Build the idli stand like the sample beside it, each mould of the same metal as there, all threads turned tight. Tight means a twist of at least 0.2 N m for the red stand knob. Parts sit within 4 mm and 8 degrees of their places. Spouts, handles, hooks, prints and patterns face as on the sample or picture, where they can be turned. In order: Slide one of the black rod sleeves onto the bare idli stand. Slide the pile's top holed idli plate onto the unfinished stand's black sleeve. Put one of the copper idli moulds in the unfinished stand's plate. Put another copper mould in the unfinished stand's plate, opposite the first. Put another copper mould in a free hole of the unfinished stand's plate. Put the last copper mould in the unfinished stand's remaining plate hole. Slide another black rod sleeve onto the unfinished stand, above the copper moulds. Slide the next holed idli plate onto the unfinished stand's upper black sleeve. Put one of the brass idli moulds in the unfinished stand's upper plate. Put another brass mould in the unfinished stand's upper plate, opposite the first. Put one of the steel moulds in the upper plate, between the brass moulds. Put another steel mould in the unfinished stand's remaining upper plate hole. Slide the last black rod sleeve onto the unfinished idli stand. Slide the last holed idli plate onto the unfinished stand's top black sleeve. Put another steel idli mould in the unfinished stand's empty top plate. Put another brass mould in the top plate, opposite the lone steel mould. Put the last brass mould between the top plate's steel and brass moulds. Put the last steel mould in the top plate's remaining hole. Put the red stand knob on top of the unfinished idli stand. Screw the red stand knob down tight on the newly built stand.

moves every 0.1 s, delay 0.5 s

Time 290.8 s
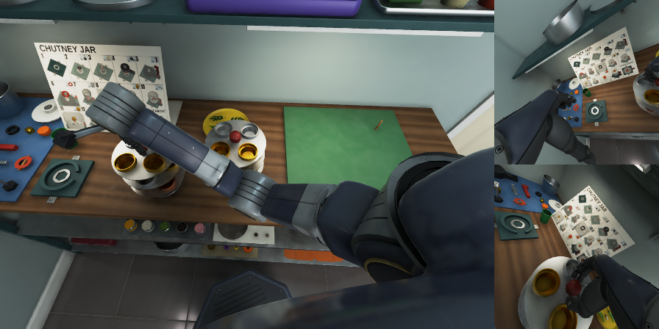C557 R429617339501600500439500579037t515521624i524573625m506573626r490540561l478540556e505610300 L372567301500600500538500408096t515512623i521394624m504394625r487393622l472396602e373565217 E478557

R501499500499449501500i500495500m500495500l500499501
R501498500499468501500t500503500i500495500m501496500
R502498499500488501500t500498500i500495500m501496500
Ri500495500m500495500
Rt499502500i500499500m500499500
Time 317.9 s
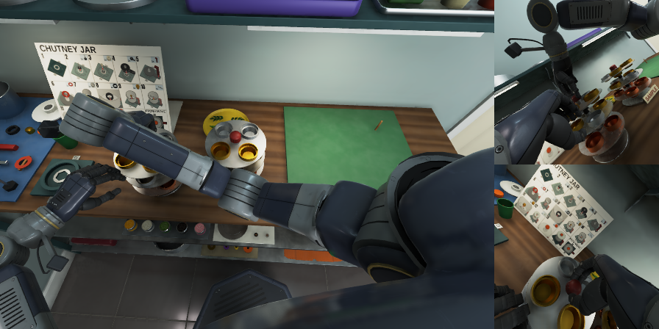C557 R429618340500600500490500600022t512529624i524565625m506566625r490543556l478542551e499606298 L416628316536571561464571439024t515473625i521433626m504433626r488433622l472431609e429630212 E478557

R503499499500480500500t511530488i497485495m500483493
R503499499500485500500t503511497i499495498m500494498
R502499499500494500500t497500500i501500500m500501500
Rt496498500i500501500m500503500
Rt497498500i500502500m500503500
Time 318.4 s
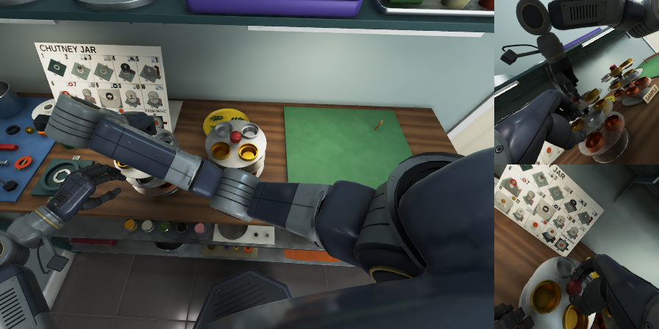C557 R429618340500600501505499600022t511529623i524565625m506566625r490543556l478542551e496604297 L416628316536571561464571439024t515473625i521433626m504433626r488433622l472431609e430630212 E478557

Rt498497499i500503500m500504500
Rt500493500i500507500m500507500r500498504l500499504
Rt502494500m501504500r500499503l500499503
Rt503497501i500502500m501501500r500498506l501498505
Rr500499504l500500503
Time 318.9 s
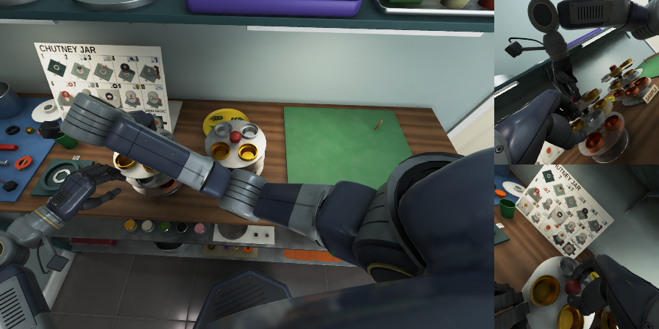C557 R430618340500600500485499599027t513526624i524568625m505568626r490543556l478542551e500607298 L416628316536571561464571439024t515473625i521433626m504433626r488433622l472431609e429630212 E478557

Rl500500503
Rr500500502l500500503
R501499499r500500502l501500502
Rr500500502
Rr500500502l501500501
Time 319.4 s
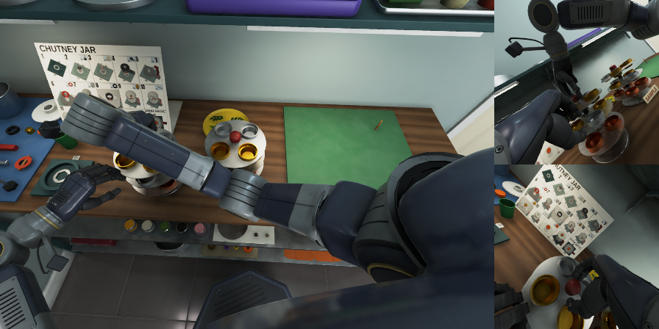C557 R430618340500600500485500599040t513520624i524575625m506574626r490541560l478540554e499607298 L416628316536571561463571439024t515473625i521433626m504433626r488433622l472431609e429630212 E478557

Rr500500502
Rl500499501
R501494499 L499497496499499501500
R501485499 L494492491497498502500
R507478501500498500500 L488486485494496503500
R518476504500496500500e505496512 L482481479492494504500
R531480508500492500500 L479476477490492505500
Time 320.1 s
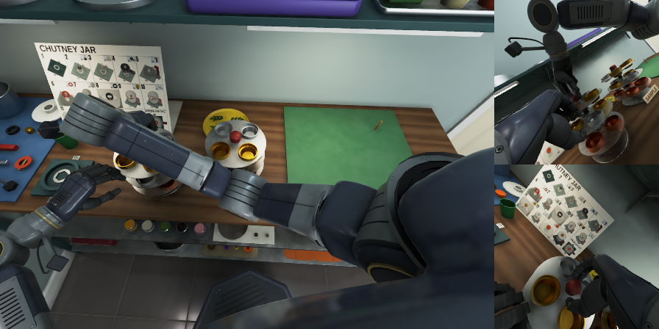C557 R429618340500600500485500599039t514520625i524574625m506574626r490540566l479540559e499607298 L416628316536571561463571439024t515473625i521433626m504433626r488433622l472431609e429630212 E478557

R543490512500488500500 L476471476488491506500e470485483
R550497514499487500500 L476468480488489506500e463480483
R552498514499486500500 L478468487488487504500
R550498513500487499500 L481468494489486503500
R546499512500488499500 L483467499490486503500
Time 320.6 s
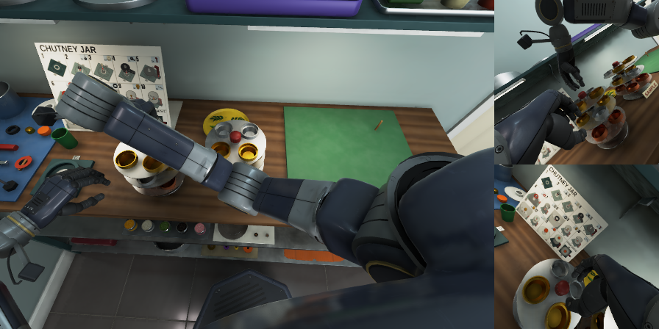C557 R434609342500600501481499598039t514520625i524574625m506574626r490540566l478539560e500605301 L409622308528578556465562430024t515473625i521433626m504433626r488433622l472431609e427629209 E478557

R539499511500490500500 L483467500490485502500
R531499509500492500500 L483467500490485501500
R524499506500493500500 L484468501490486501500e460459506
R518499504500495500500 L486471501491487501500
R513499503500497500500 L488475500493489500500
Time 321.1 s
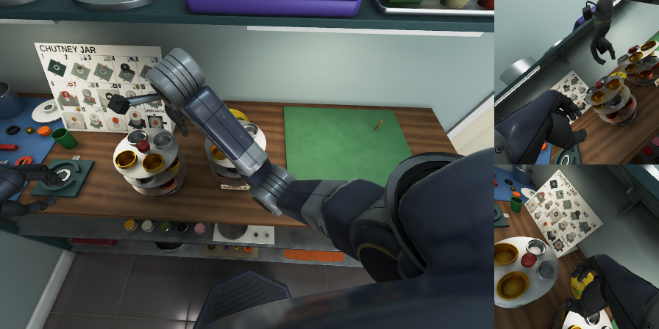C557 R460607349500600500457500590039t514520625i524574625m506574626r490540566l478539560e516614305 L395605300510591541479542412024t515473625i521433626m504433626r488433622l472431609e408619202 E478557

R509499501 L490480500494491499500
R505500500500499500500 L493485500495493500500
L495489500497495500500
L497492499498496500500
L499494499
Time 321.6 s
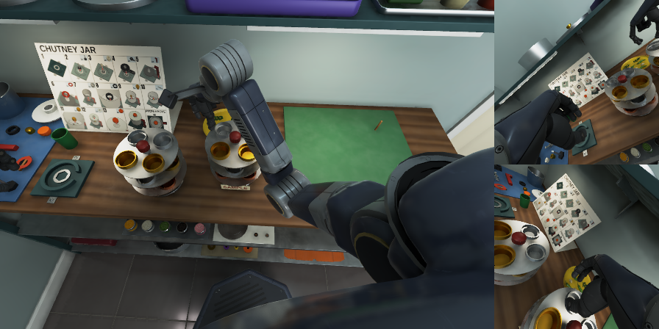C557 R473607353500600500446500584039t514520625i524574625m506574626r490540566l478539560e525618305 L386589300499597525502525403024t515473625i521433626m504433626r488433622l472431609e387599204 E478557

L500497499499499500500
hold
hold
R492499497t501498500i500502500m500502500 L507506499501503500500
R481500494 L513514498503505501500
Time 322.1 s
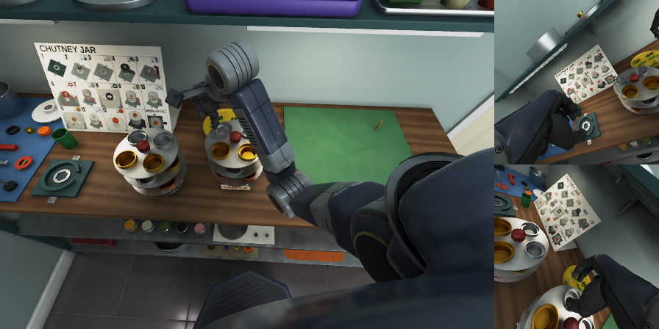C557 R475607354500600500444500583039t514520625i524574625m506574626r490540566l478539560e526618305 L382583300498598518513518402024t515473625i521433626m504433626r488433622l472431609e380589208 E478557

R471501491500501500500 L518522496504508501500e515525490
R463501488 L522527495505510500500e521531488
R456500486500501500500 L527533495506512500500e530539488
R451501485 L531537495507514500500e539543489
R449501485500501500500 L533539496507514499500e546543491
